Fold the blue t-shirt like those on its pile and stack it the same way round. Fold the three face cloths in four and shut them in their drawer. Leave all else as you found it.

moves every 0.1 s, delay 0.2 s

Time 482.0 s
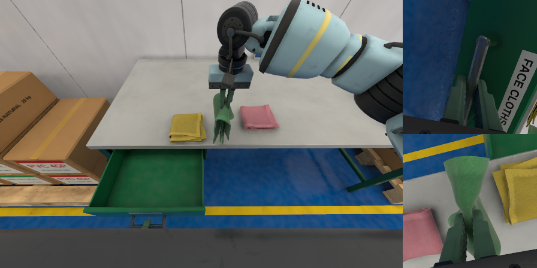C551 R519576339500600500400500499009e585531297 L454645262500549587501413549011e382600235 E500552

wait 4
L500502494
L500502495499499499511
L500502496
L500502498498500499521
L500500503499500499500
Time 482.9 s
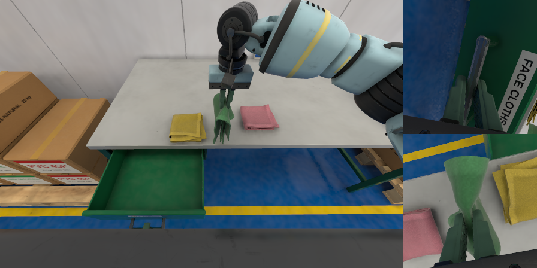C551 R519576339500600500400500499009e585531297 L454645261500549587501413549012e382601234 E500552

hold
L500500502
hold
L500500500
hold
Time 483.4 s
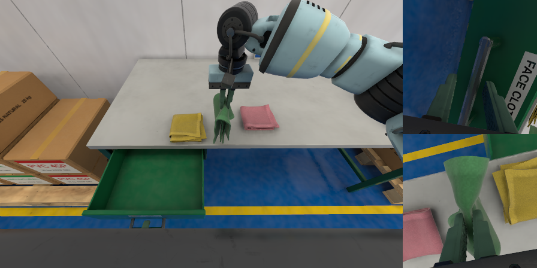C551 R520576339500600500400500499009e585531297 L454646261500550587500413550033e382601234 E500552

hold
hold
L500500497500503500500
L499499494501506500500
L497498492501509500500
R500500499 L496498491501512500500
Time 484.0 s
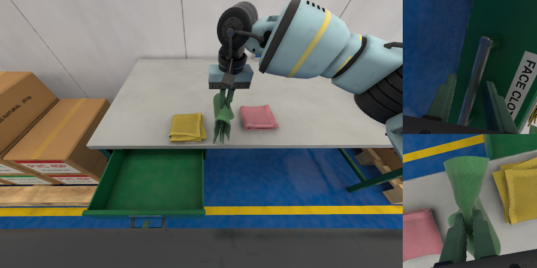C551 R519576339500600500400500499009e585531297 L454646261501550586501414550033e381600234 E500552

L496496492502514499500
R500500499 L495494492502515499500
R500500499 L494493493502515500500
R500500498 L493492496502514500500
R500500497 L490487499506505499500e486481491
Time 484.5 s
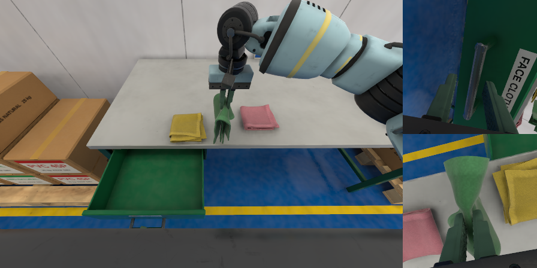C551 R520576339500600500400500499009e585532297 L452644256521548585511412547033e372590233 E500552

R500500495 L486482502510495498500e494493488
R499500493 L483476504512490498500e497498490
R499500491 L481470506512490498500e496495492
R500500490 L480466507512490498500e495492493
R500499489 L481464508512489498500e495492495
